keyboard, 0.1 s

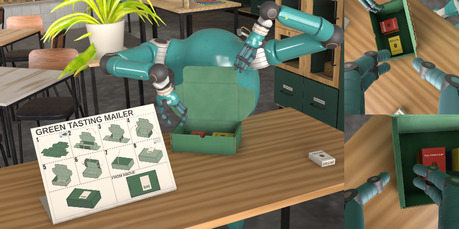R -25 723 1922, 22 94 27, 94 -13 -31, 36, tips 0 -27 146, 12 26 147, -12 26 147. L 244 516 1925, -42 91 7, 52 18 84, 34, tips 0 25 145, 12 -25 146, -12 -25 146. Base. Camera 1608, -2 34 94, 100 5 0

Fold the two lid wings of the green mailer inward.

L> a13 r5 w11 i4 q4 j2 z3
